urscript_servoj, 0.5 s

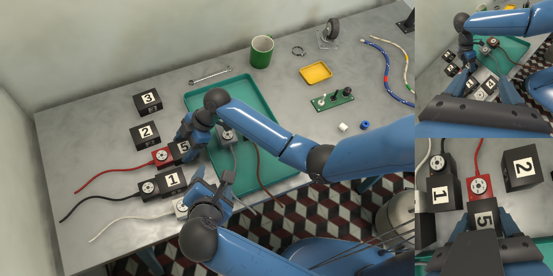R joints 56 17 81 25 -81 -58, 446 -596 40, 50 1 -87, 2 -100 0, 65. L joints -46 53 48 46 -86 76, 434 -382 252, -37 -64 -67, -54 74 -40, 68. Torso joints 703. Camera 555 -101 1033, -17 -44 -88, -93 37 0
servoj([0.9845, 0.2924, 1.4068, 0.4410, -1.4157, -1.0079]) # right
rq_move(80) # right
servoj([-0.8050, 0.9231, 0.8417, 0.7987, -1.4983, 1.3260]) # left
rq_move(72) # left
set_torso([0.703])

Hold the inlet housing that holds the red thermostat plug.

servoj([0.9961, 0.2790, 1.4819, 0.4690, -1.4529, -0.9961]) # right
rq_move(107) # right
servoj([-0.8050, 0.9192, 0.8504, 0.7984, -1.5011, 1.3289]) # left
